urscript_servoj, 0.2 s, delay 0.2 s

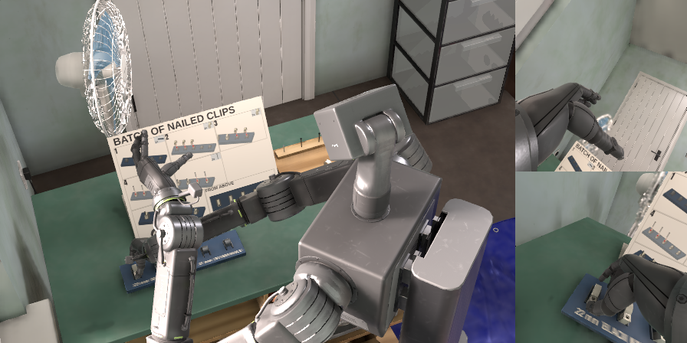R joints 54 -9 -73 41 8 -61 110, 642 60 44, 22 28 -93, 79 -62 0, 26, tips 12 13 105, 13 66 105, 5 37 62, -8 34 56, -18 33 50. L joints 40 32 -25 136 29 -47 100, 482 38 525, 28 -96 -5, -89 -24 -38, 81, tips 13 10 103, 18 -89 104, 3 -89 105, -11 -90 102, -24 -88 86. Torso joints 760. Base. Camera -256 835 1550, 38 -58 -72, -86 -51 -4
servoj([0.9427, -0.1561, -1.2762, 0.7081, 0.1409, -1.0700, 1.9197]) # right
rq_move(173) # right
set_thumb([0.012, 0.013, 0.105]) # right
set_index([0.013, 0.066, 0.105]) # right
set_middle([0.005, 0.037, 0.062]) # right
set_ring([-0.008, 0.034, 0.056]) # right
set_little([-0.018, 0.033, 0.050]) # right
servoj([0.6984, 0.5631, -0.4338, 2.3654, 0.4977, -0.8118, 1.7407]) # left
rq_move(0) # left
set_thumb([0.013, 0.010, 0.103]) # left
set_index([0.018, -0.089, 0.104]) # left
set_middle([0.003, -0.089, 0.105]) # left
set_ring([-0.011, -0.090, 0.102]) # left
set_little([-0.024, -0.088, 0.086]) # left
set_torso([0.760])
set_base([0.000, 0.000, 0.0000])

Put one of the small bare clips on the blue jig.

servoj([0.9814, 0.1763, -1.3514, 1.3024, 0.2657, -1.3146, 1.9564]) # right
rq_move(171) # right
set_thumb([0.013, 0.012, 0.105]) # right
set_index([0.013, 0.067, 0.105]) # right
set_ring([-0.008, 0.034, 0.055]) # right
set_little([-0.017, 0.033, 0.050]) # right
servoj([0.7028, 0.5612, -0.4347, 2.3661, 0.4975, -0.8169, 1.7418]) # left
set_torso([0.759])
set_base([0.000, 0.000, 0.0001])
